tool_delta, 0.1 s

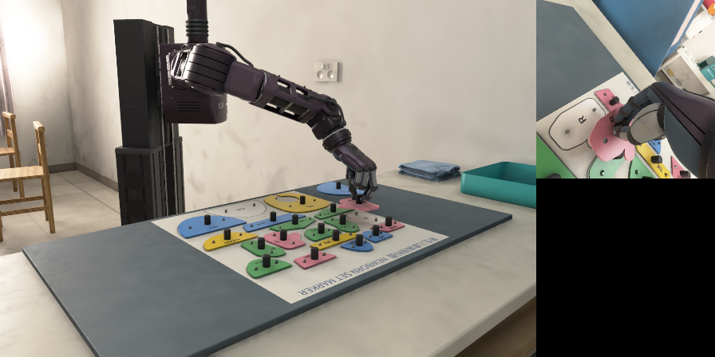R 199 258 936, 0 100 0, 79 0 -62, 7, tips 13 29 105, 20 45 105, 6 51 105, -8 35 51, -18 33 46. Base. Camera 333, 0 23 97, 100 0 0

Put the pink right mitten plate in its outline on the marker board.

R536499510499501492493t500505499i500499500m500496498r500500501l500500501 B500500500
